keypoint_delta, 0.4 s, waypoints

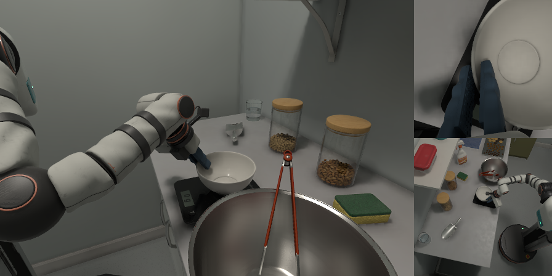R -16 311 506, 46 84 30, 81 -25 -53, 12. Camera 390, -1 42 91, 100 3 0

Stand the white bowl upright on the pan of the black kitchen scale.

R499507499511497494491503507
